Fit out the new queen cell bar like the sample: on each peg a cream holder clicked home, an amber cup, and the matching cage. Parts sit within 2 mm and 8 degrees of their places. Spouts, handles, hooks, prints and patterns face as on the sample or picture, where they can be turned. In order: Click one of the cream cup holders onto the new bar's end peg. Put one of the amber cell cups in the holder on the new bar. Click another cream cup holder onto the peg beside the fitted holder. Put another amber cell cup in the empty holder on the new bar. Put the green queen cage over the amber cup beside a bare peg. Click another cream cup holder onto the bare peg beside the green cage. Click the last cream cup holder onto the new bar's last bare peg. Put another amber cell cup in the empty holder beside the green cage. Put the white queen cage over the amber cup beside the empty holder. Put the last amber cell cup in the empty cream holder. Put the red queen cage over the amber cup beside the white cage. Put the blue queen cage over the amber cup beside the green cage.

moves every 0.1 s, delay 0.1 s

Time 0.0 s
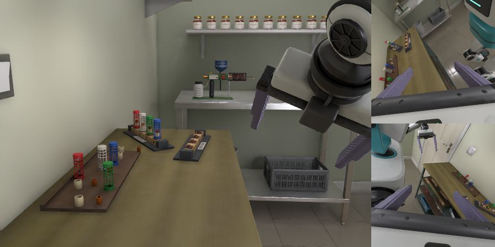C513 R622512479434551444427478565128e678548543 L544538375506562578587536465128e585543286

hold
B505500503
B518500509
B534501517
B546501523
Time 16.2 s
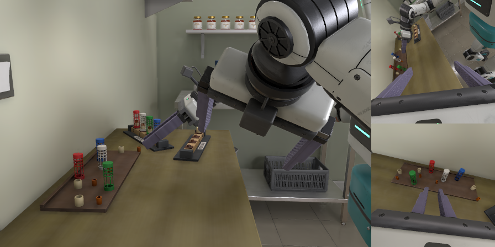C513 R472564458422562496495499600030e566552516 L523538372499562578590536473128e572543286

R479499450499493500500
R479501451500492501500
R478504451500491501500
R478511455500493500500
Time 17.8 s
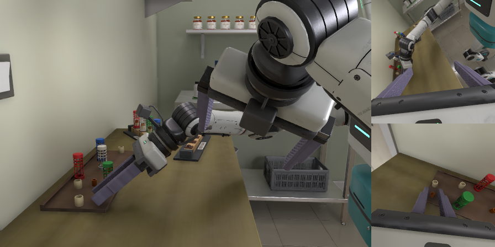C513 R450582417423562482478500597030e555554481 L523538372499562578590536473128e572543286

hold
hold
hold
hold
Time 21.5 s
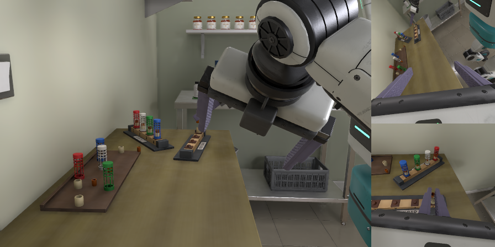C513 R510567556427562529537500593011e630546552 L523538372499562578590536473128e572543287

hold
R500500500
hold
R500500500
R500502499
R501505499500501500500
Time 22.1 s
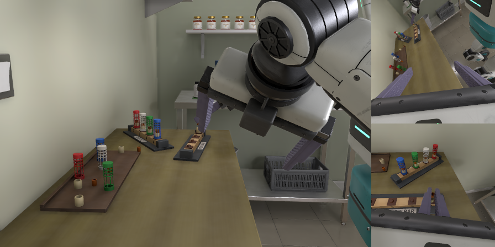C513 R511569557427562529537500593011e632545552 L523538372499562578590536473128e572543287

R501506499
R500506500
R500507500500500499500
R501509500499500498500
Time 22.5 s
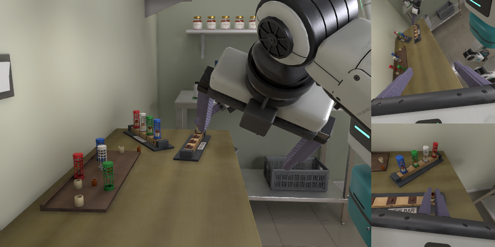C513 R511571557427562530538500593011e632545552 L523538372499562578590536473128e572543287

R501511499499500498500
R501512500499500497500
R501511500
hold
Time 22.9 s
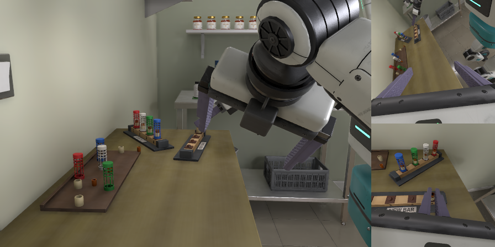C513 R511573557428562529538500593011e632546552 L523538371499562578589536473128e572543287

hold
R500506500499500499500
R500502500500500500513
R500501500500500500500
R500500500500500500500
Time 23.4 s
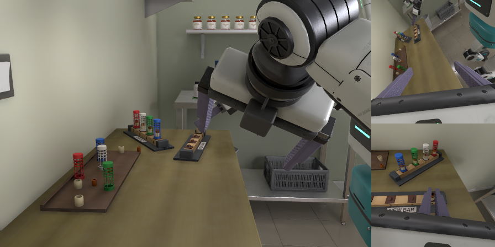C513 R511573557427562530538500593011e632545552 L523538372499562578590536473128e572543287

hold
hold
hold
R500498500
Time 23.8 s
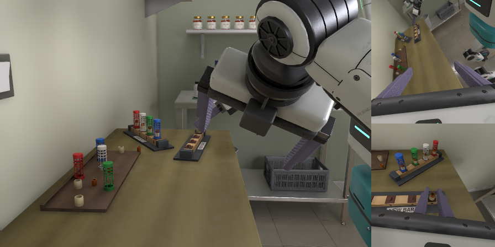C513 R511573557427562530538500593024e632545552 L523538372499562578590536473128e572543287

R501491499
R502482496
R494474488
R483472480500499500511e469503499
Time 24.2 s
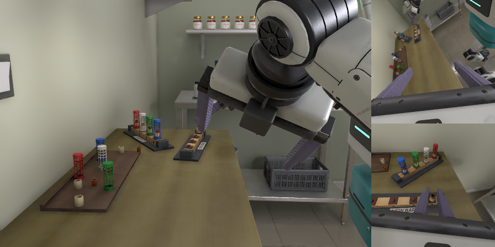C513 R510566555427562529538500593024e629546552 L523538372499562578590536473128e572543287

R470478473500496500500e458506496
R462487469501493501500e455508493
R458494468500493501500
R457496469500495501500
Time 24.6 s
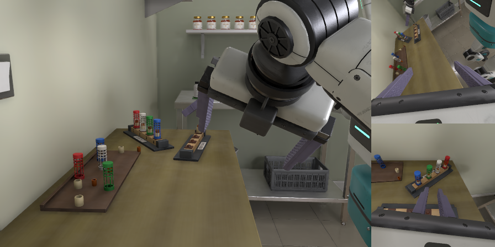C513 R498559544425562524531500595035e615548550 L523538372499562578590536473128e572543287

R457497469500495501500
R458497469501495502500
R458496469501495502500
R458497469500494501500
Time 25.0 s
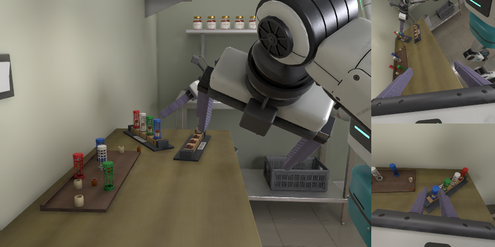C513 R476558528422560518523500597035e591550541 L523538372499562578590536473128e572543287

R457500469500494502500
R457505470500493502500
R459513474500494501500
R462522478500497501500
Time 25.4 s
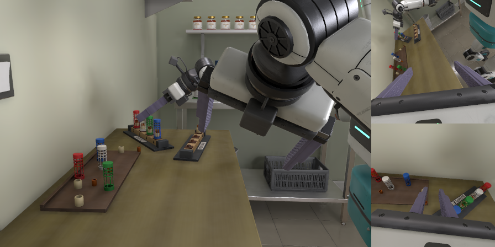C513 R458560515421560510513500599035e577550529 L523538372499562578590536473128e572543287

R468532485
R476539492
R484536498500500501500
R490529502
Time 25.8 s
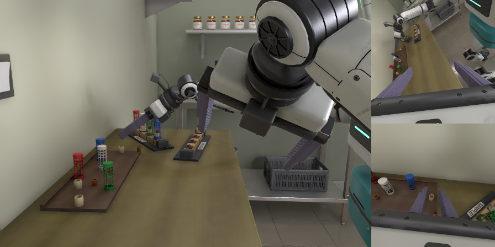C513 R447574510420559510512500599035e571555521 L523538372499562578590536473128e572543287

R494522502
R496516501
R497508501
R499502501
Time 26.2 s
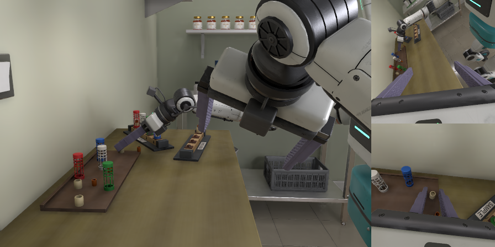C513 R444581511420559510512500599035e570557520 L523538372499562578590536473128e572543287

hold
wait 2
R500500500500500500465
hold
hold
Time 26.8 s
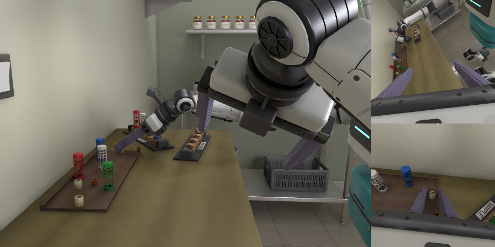C513 R444581511420559510512500599035e570557520 L523538372499562578590536473128e572544287

hold
R500499500
R501491500
R503481501
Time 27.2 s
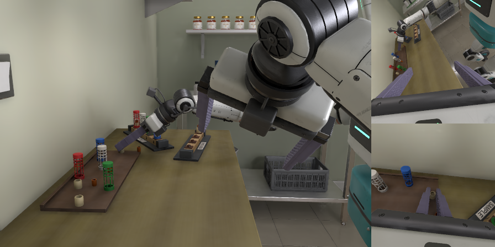C513 R444581511420559510512500599018e570557520 L523538372499562578590536473128e572544287

R512473506
R523470511
R534474516500503500500
R542481520500507500500
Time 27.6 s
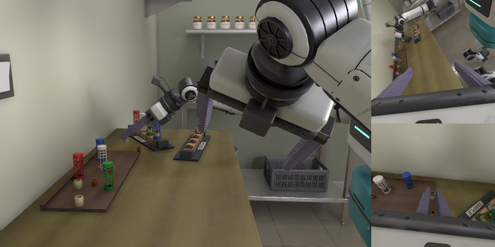C513 R452569515420558511513500599018e576554528 L523538372499562578590536473128e572544287

R545487522500507499500
R546490522500506499500
R546492522500506499500
R546492522500506499500e536493523
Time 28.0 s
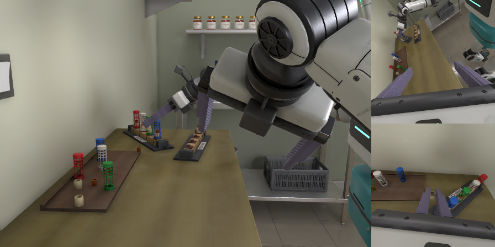C513 R471563524421558519523500597018e590553539 L523538372499562578590536473128e572544287

R546493522499506499500
R547493523499506499500
R547498523500507499500
R546503522500508500500
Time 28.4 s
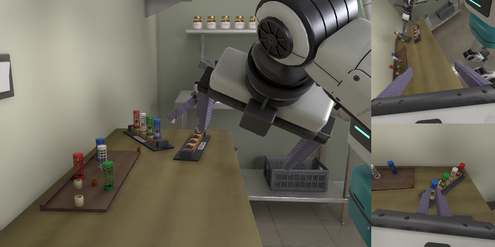C513 R492560534423558526532500595018e607550548 L523538372499562578590536473128e572543287

R539515518
R529525514
R517527509
R507521503
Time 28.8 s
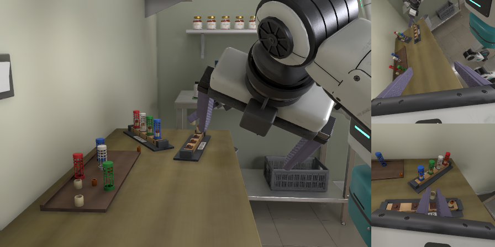C513 R507567541425558530537500593018e624549551 L523538372499562578590536473128e572543287

R501512500
R500504500
hold
hold
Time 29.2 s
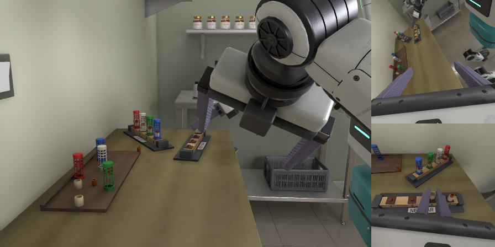C513 R508571541425559530537500593018e625549551 L523538372499562578590536473128e572543287

R500503501500501499500
R500507501
R499508500
R500508500
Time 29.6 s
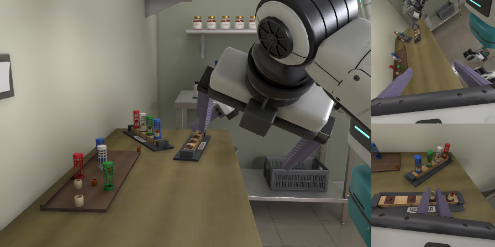C513 R507573542425559531538500593018e625549551 L523538372499562578590536473128e572543287

R501510500499500499500
R501515500499500497500
R501522500498500495500
R502529499497500492500
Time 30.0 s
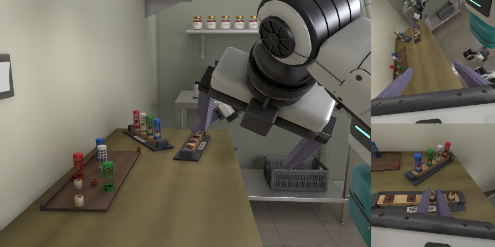C513 R507575541425559530538500593018e625550551 L523538371499562578589536473128e572543287

R503529500
hold
R503527500
hold
R503525500
R502519500499500495500
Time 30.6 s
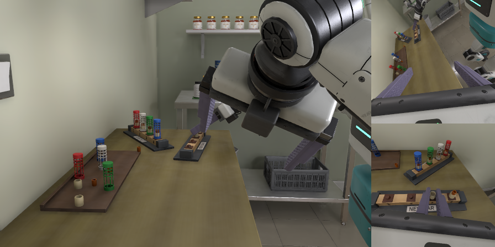C513 R507576541426560530538500593018e625550551 L523538371499562578589536473128e572543286

R502512500499500497500
R501505500500500499500
R501499500500500500500
R500498500500500500500
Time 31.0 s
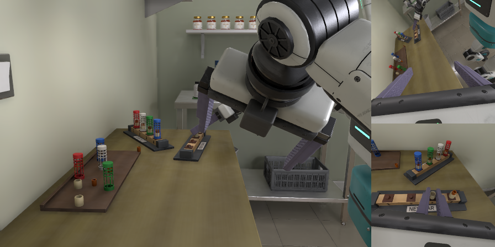C513 R507576541425559530537500593018e625550551 L523538372499562578590536473128e572544287

hold
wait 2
R501498500501500501513
hold
R501498500500500500500
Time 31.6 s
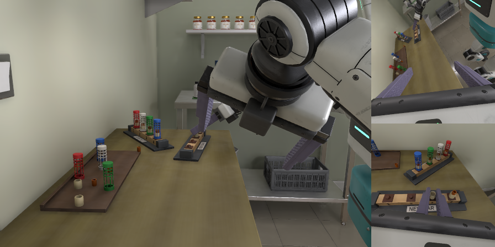C513 R507576541425559530537500593018e625550551 L523538372499562578590536473128e572544287

hold
hold
R500501500
R500496499
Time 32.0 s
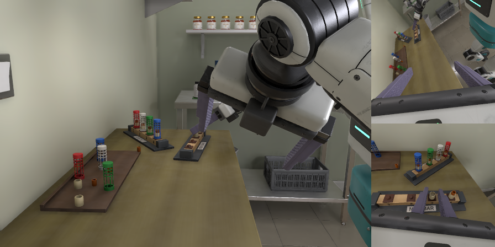C513 R508575541425559530537500593031e625550551 L523538372499562578590536473128e572543287

R499486496
R489482489500498500500
R473485480500495499497e465506494
R459492474500493499500e454507490
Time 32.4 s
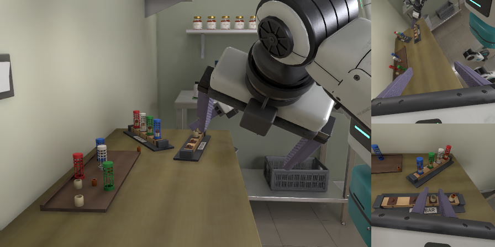C513 R504570538425559529535500594031e617551550 L523538372499562578590536473128e572543286

R453498471500492499500
R451502471500492500500
R451504472500492500500
R451506472500491500500
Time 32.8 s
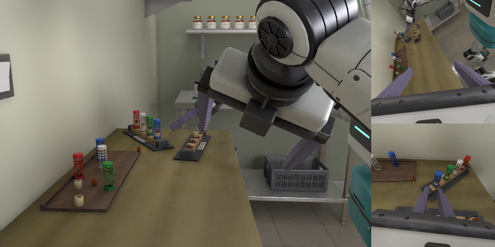C513 R484569526423561520524499597028e596554542 L523538372499562578590536473128e572543287

R451509472499490499500
R456514477499493500500
R466522485500497501500
R477525493
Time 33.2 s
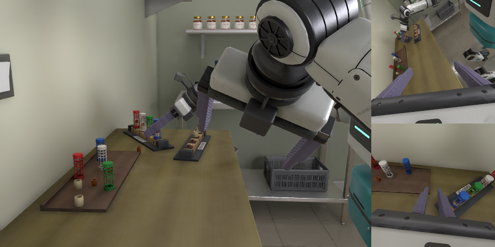C513 R466572516423563510513500599028e584555534 L523538372499562578590536473128e572543287

R487522499
R494514501
hold
R500501500
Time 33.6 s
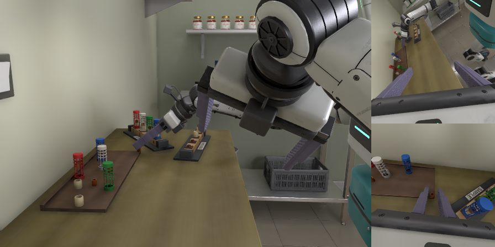C513 R459581514422562510513500599028e580559530 L523538372499562578590536473128e572543287

hold
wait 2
R501500499500500500479
hold
hold
